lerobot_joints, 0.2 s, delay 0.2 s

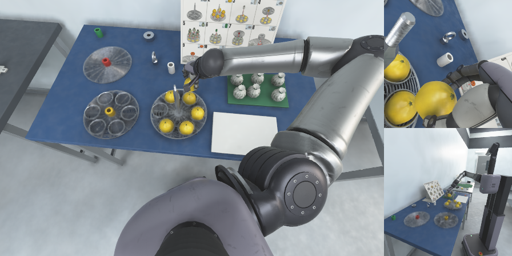R joints 116 69 49 124 -126 -49 64, 473 -187 134, 0 0 -100, 99 11 0, 46, tips 13 9 104, 20 68 105, 6 68 105, -9 36 47. Torso joints 846. Base. Head -24 67. Camera 103 -26 644, 36 -16 -92, -41 -91 0
{"j1.pos": 116.5, "j2.pos": 68.5, "j3.pos": 48.6, "j4.pos": 124.4, "j5.pos": -126.5, "j6.pos": -49.3, "j7.pos": 64.5, "grip.pos": 57, "thumb_x.pos": 12.5, "thumb_y.pos": 9.3, "thumb_z.pos": 104.4, "index_x.pos": 19.6, "index_y.pos": 68.0, "index_z.pos": 105.1, "middle_x.pos": 5.6, "middle_y.pos": 67.8, "middle_z.pos": 105.0, "ring_x.pos": -9.0, "ring_y.pos": 35.7, "ring_z.pos": 46.6, "t1.pos": 845.7, "forward.pos": 0.0, "left.pos": 0.0, "turn_left.pos": 0.0, "pan.pos": -23.9, "tilt.pos": 67.1}

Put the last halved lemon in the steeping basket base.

{"j1.pos": 110.0, "j2.pos": 42.1, "j3.pos": 56.6, "j4.pos": 115.9, "j5.pos": -125.5, "j6.pos": -66.6, "j7.pos": 98.9, "grip.pos": 39, "thumb_x.pos": 13.6, "thumb_y.pos": 22.4, "thumb_z.pos": 102.6, "index_x.pos": 19.1, "index_y.pos": 62.2, "index_z.pos": 104.6, "middle_x.pos": 5.5, "middle_y.pos": 61.2, "middle_z.pos": 103.5, "ring_x.pos": -8.6, "ring_y.pos": 35.3, "ring_z.pos": 47.0, "t1.pos": 844.9, "forward.pos": 0.0, "left.pos": 0.1, "turn_left.pos": 0.0, "pan.pos": -23.9, "tilt.pos": 67.0}
